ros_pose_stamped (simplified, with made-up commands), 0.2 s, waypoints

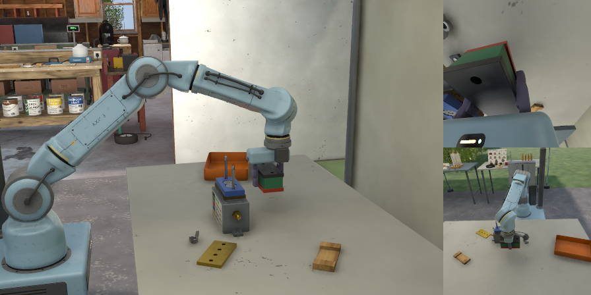R 679 -55 883, 1 1 -100, 100 0 1, 53. Camera 285 -1227 1292, 20 95 -25, 98 -21 -2
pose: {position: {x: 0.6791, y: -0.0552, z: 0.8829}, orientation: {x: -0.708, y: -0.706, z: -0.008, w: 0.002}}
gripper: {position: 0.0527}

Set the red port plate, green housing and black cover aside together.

pose: {position: {x: 0.6777, y: -0.0556, z: 0.8624}, orientation: {x: -0.709, y: -0.706, z: -0.005, w: 0.004}}
gripper: {position: 0.0435}
